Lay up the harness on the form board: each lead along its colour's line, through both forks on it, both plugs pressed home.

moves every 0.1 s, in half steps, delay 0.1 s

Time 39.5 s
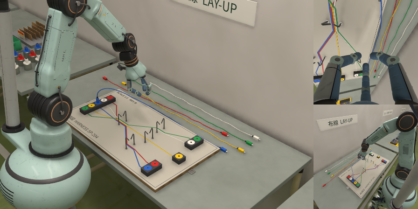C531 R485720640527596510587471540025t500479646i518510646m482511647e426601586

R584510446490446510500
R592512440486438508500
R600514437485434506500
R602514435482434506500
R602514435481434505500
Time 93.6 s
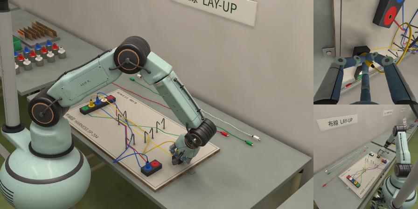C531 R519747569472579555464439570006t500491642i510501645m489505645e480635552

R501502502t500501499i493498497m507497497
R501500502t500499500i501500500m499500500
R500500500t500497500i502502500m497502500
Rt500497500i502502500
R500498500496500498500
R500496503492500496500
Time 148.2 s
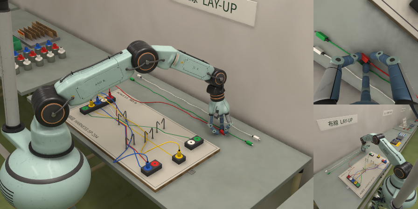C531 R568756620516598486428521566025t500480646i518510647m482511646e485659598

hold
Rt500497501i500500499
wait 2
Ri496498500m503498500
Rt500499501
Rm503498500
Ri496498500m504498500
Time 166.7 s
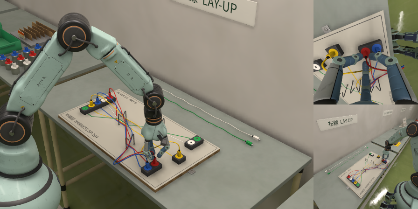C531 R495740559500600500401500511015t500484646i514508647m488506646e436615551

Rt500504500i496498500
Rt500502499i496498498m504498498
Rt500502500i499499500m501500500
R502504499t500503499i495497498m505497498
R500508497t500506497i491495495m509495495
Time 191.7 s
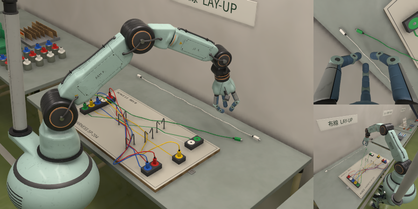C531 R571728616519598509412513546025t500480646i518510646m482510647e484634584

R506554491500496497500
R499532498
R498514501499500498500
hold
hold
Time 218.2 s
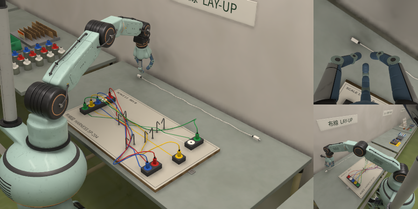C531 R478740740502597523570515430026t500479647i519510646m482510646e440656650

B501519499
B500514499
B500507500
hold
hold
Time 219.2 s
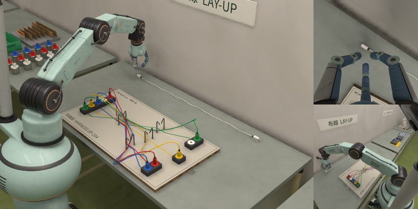C531 R472739747502597523570515430026t500479647i519510646m482510646e434656657

R505526504
R505532506
R504530505
R504518505
R501510502
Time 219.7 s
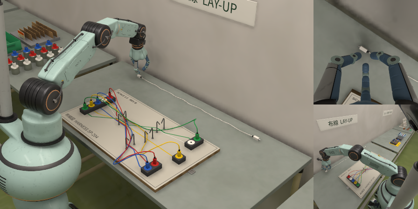C531 R473746748502597523570515430026t500479647i519510646m482510646e435661659

hold
hold
hold
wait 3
R501508504
R500516507
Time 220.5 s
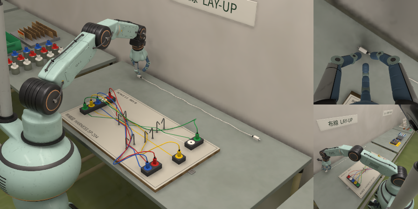C531 R473747748502597523569515430026t500479647i519510646m482510646e435662659

R501526512500502500500
R501534514
R501532512
R499522506
R498512504
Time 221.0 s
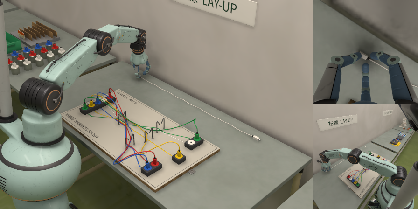C531 R474754751502597523569515429026t500479647i519510646m482510646e435671661

R495508506
R493506508
R493506508t500498501
hold
Rt500497501
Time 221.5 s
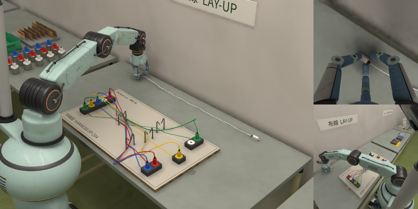C531 R472756753502597523569515429025t500481646i519510646m482510646e435674662

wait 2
Rt500499501i496498501m503498501
hold
Ri496498500m504498500
Ri494497500m505497500
Rm505497499
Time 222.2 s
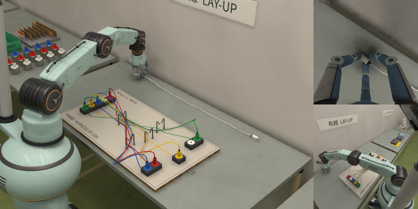C531 R472756753502597523569515429021t500480646i515509647m484509647e435674662

Ri495497500m501500500
Rt500499500i494497499
Rt500504499i494497497m506497497
Rt500506498i493496495m510495495
hold
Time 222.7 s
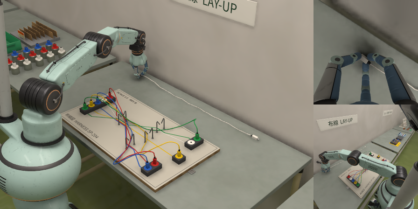C531 R472756753502597523569515429017t500480646i511506648m485508647e435674662

R500500500m509495496
R500494500
R500482500
R500470500i491497496m509496496
R500468500t500504498i490497495m510496495
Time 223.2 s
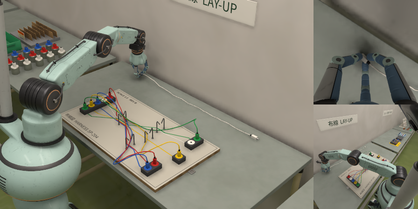C531 R472755753502597523569515429013t500483646i511505646m487506646e434673662

R500478500i488497495m511496495
R500486500t500505498i488497494m513495494
Rt500505498i486496493m514495493
Rt500505498i485496492m515494492
hold
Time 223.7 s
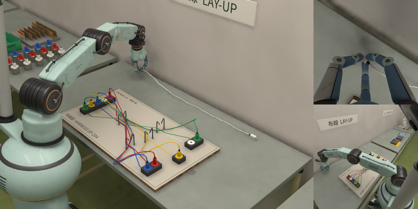C531 R472748753502597523569515429011t500485644i511504646m488505646e434670662

Rm516495491
Ri485497492
Ri484497492
R499498496t500508496i479495488m521493488
R495492486496498498500t500509496i478494487m522492487
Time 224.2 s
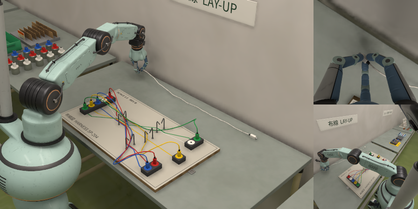C531 R472749753502597523569515429010t500485644i510504646m488505646e434670662

R487484470492494493500
R477476450490490490500t500507497m523492486
R468466429485488486500t500506497i477494486
R462458413479484483500m523493486
R457454407477482480500
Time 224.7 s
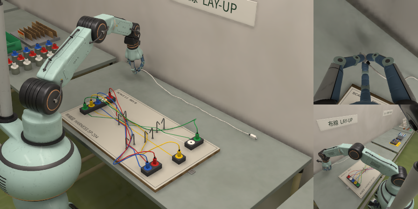C531 R468744741508598516574505433008t500488644i510504646m488505646e430652657

R457454404477484480500t500505497
R456454403475484481500i477495486m524493486
R456454403475482481500t500505498
R455454401474482479500t500504498
R456454403474482479500m523494486
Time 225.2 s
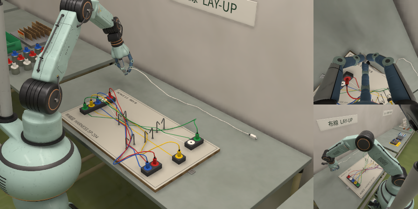C531 R458733717524597501582480446008t500488643i510505646m488506646e419626644

R449458403476482478500i477496486
R440466405476484478500m524494486
R432482414479484479500
R424500422482484476500t500503499
R433522438484488479500
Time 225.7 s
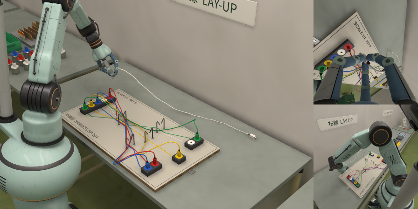C531 R443722687547587488582452470008t500488643i510505646m488506646e407611630

R451548459490492487500
R474564479494496495500t500503499i476496486
R490566493496498498500
R498554497t500502499i476497486m524495486
R499534498
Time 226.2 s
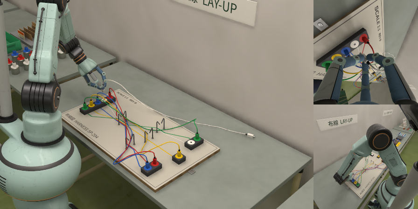C531 R433734677558580485578440480009t500487644i510505646m488506646e401614636

R500520500
R501510502m525495485
R501504502
R500502500t500501499
hold
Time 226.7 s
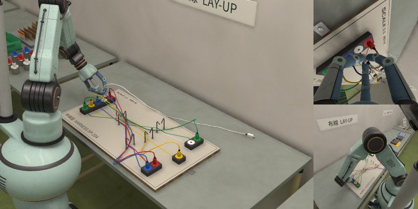C531 R433740677558580485578440480009t500487644i510505646m488506646e401617640

Rt500501500
hold
hold
R498502501500500497500
R498504501500500493500
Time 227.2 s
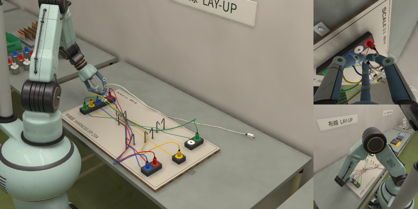C531 R433740677558580485578440480009t500487644i510505646m488506646e401617640

R497508502499500488500
R495510504499500486500t500510495i480489487m521489487
R497510502499500488500
R500510500500498493500
R502510496
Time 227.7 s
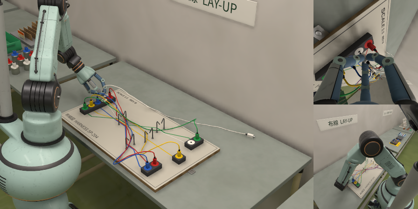C531 R432742678565574484571433481008t500488644i510503646m488505646e398621644

R502510496i479491487
R502510499
R500510500
hold
hold
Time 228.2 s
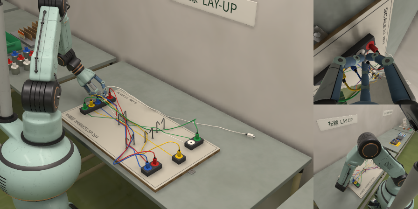C531 R432744677566573485571432481008t500488643i510503646m488505646e398622646

hold
R502510499
R502516499
R500520500
R500520500
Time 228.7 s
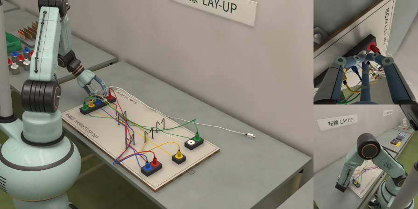C531 R432745677567573485571432481007t500489643i510504646m488506646e398623646

R502516499
hold
hold
R503506500
R503502500
R503498500
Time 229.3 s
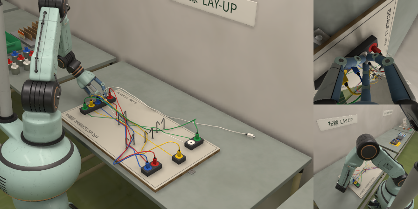C531 R432746677567573485571432481006t500491642i510504646m488507646e398624647

R503494500
hold
hold
R500498500
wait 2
Rt500507496i481493488m519491488
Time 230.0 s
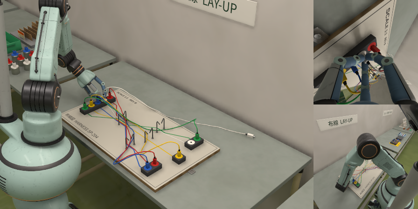C531 R433745677566573485571432481007t500489643i510502646m488504646e398623646

Rt500501500i492499495m510497495
Rt500493502i504506499m498504499
Rt500491503i508508500m494506500
Rt500490503i508509501m494507500
Rt500494502i506507502m494506501
Rt500497501i502503501m495504501
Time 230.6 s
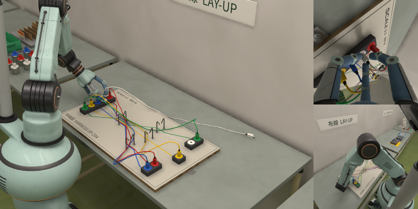C531 R433745677566573485571432481021t500481646i516508646m484509646e398623646

Rm499500500
R496496501i500499500
R490488503t500497502
R479474506t500498501m501499500
R469454509t500501500
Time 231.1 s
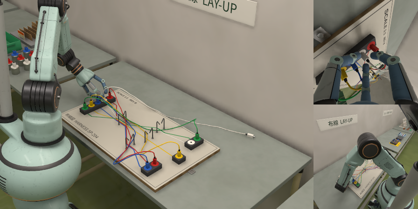C531 R431744678566573485571432481028t500478647i519511647m481511646e397622646

R472432509500498500500
R484412505500490503500
R520416493499476508500
R566434478497458512500
R597452469495446516500
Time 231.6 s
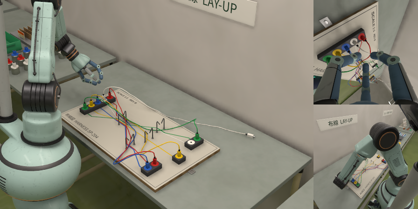C531 R430724678564576494576435491026t500479647i519510647m482511646e397610631

R612462465492440519500
R613472464491438517500
R606486467491442514500
R595496470488448511500
R585504476489456508500
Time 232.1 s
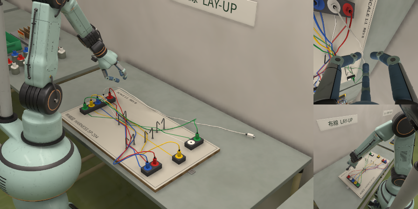C531 R459717670547586518577450540026t500479647i519510647m482511646e407600605

R573506480491462504500
R567506482491466504500
R565506480488466504500
R567508479488466504500
R567510479489466506500
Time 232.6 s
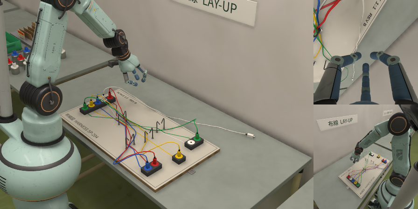C531 R478719664534591523561460568026t500479647i519510647m482511646e414601604

R565510480491466504500
R582512475488456504500
R603514470482446503500
R617518466480438503500
R617518466479438499500
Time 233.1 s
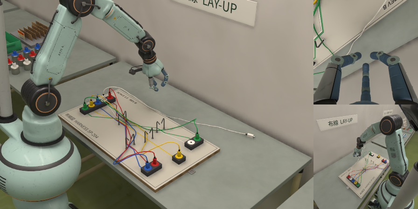C531 R501722658519595523529472592026t500479647i519510647m482511646e430608607

R617518466479438496500
R617516466478438491500
R617518466480438490500
R619520465480436490500
R614524469479438489500
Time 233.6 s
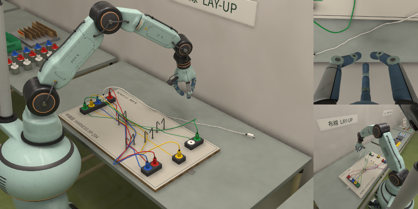C531 R534727649512598513470491595026t500479647i519510647m482511646e453625610

R614528469480438487500
R605532470485442486500
R595536473488446484500
R576532478491456484500
R558528484493464488500
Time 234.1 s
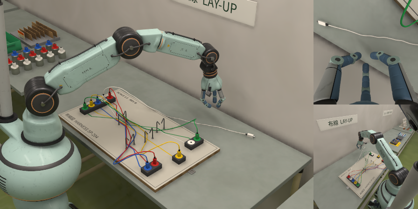C531 R563735641517598507425509566026t500479647i519510647m482511646e471649610

R540520490496476491500
R526512495497486492500
R514504499499492496500
hold
hold
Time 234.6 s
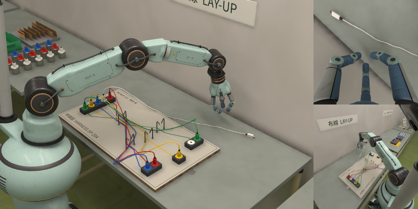C531 R571739639522597507415515551026t500479647i519510647m482511646e477661608

hold
B500499500
B500495500
B500489500
B499482500
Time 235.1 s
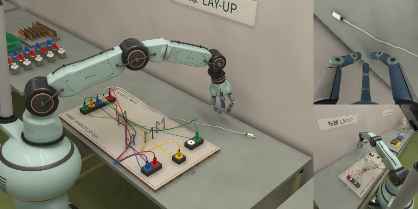C531 R572739638522597507416515551026t500479647i519510647m482511646e477661608

B499476500
B499471500
R502502499 B499468501
B498468501
B498468500
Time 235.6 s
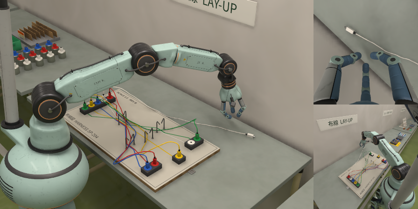C531 R582739627522597507416515551026t500479647i519510647m482511646e486661597

B499469500
B499473500
B499478500
B499483500
B500490500
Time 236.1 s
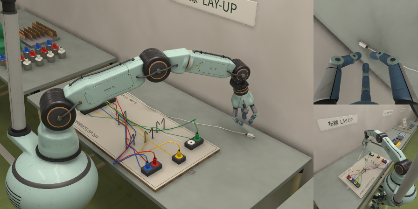C531 R591740616522597507415515551026t500479647i519510647m482511646e496661585

hold
hold
hold
hold
hold
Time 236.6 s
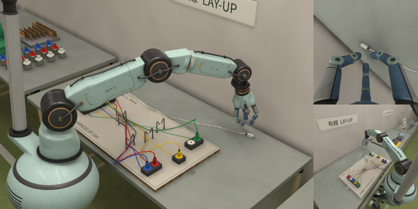C531 R592739615522597507416515551026t500479647i519510647m482511646e498661584

hold
hold
R500506500
R500516500
R500526500
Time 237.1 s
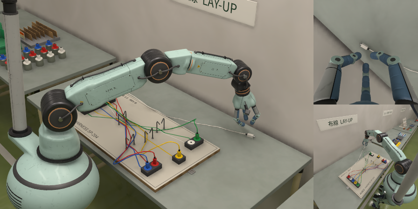C531 R592740614522597507416515551026t500479647i519510647m482511646e498661584

R503532500
R503526500
R500518500
R500508500
R500504500
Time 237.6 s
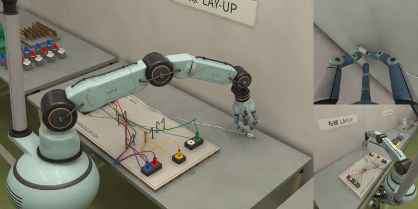C531 R593747614522597507416515551026t500479647i519510647m482511646e499664584

hold
hold
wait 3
R503506500
R507516502
R511528504
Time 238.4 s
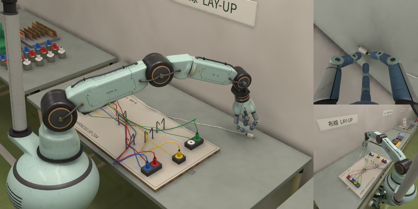C531 R593747614522597507416515551026t500479647i519510647m482511646e499665584

R514534505
R512532503499498498500
R507524502
R506514498500500500500
R506506495
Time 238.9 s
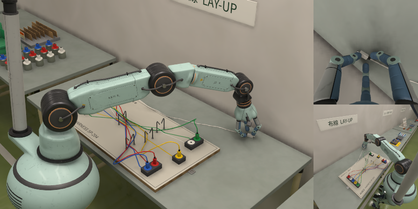C531 R596755615522597507415516550026t500479647i519510647m482511646e501676584

R508506494t500499500
R508506494
hold
Rt500498501
hold
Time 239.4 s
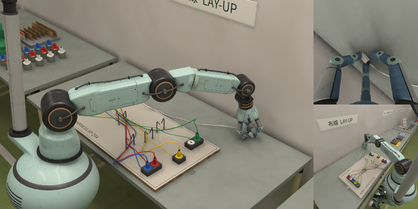C531 R597756614522597507415516551026t500480646i519510647m482511646e502680584

hold
Ri496498500m504498500
hold
Ri495498500m504497500
Ri495498500m504497500
Ri495497500m504497500
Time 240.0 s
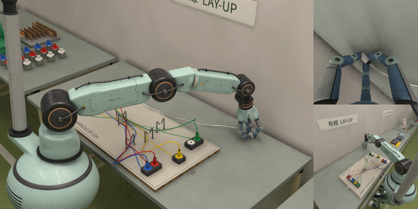C531 R597756614522597507415516551020t500480646i515509647m485509647e502680584

Ri496497500m504498500
Rt500501500i499499499m502499499
Rt500505498i494497496m507497496
R502500499i493496496m507496496
R502494499t500505498i492496496m507496496
R500482500t500505498i492496496m507496496
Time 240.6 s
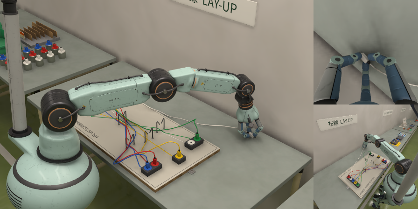C531 R598756614522597507415516551016t500481646i512507646m488507646e502681584

R500470500t500505499i491496496m509496496
R500468500t500504499i490496495m510497496
R500476500i489496495
R500486500
hold
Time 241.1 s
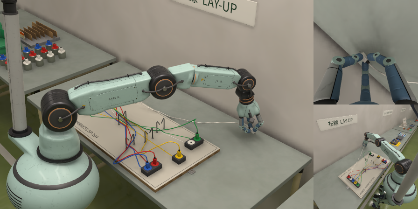C531 R598749614522597507415516551012t500484645i512506646m488505646e502677583

Rm510498495
Rm511498495
Ri489497494
hold
Ri488497494
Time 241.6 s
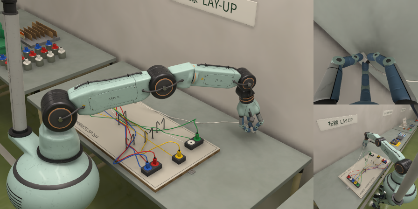C531 R598749614522597507415516551012t500484645i512506646m488505646e502677583

R497496500t500506498i485495492m514496493
R494488495501502502500t500506497i484495491m515496492
R487470490502504503500
R479452483505508506500i483494491m516496492
R470430477508510507500i482494490m517496491
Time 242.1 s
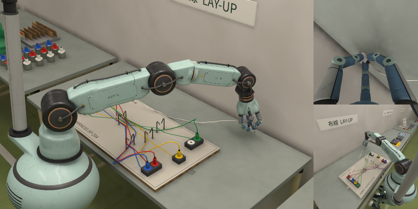C531 R597747614521597507416514552011t500486644i511506646m488505646e501671583

R462416473510512510500
R457406470510514513500t500506497i480493488m519495489
R457404467510514513500t500507497i478492487m521494488
R456404468510514513500t500508496i477492485m522494487
R457404467510514513500t500507497
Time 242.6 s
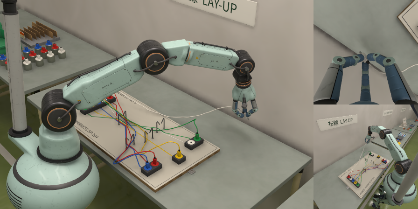C531 R586723606514598514422502563009t500487644i511506646m489505645e494647577

R455404464511512514500t500506497
R454408459511510517500i476492485m523495487
R448414452513506523500
R445426441516498531500t500505498i477493486
R442442431518490537500
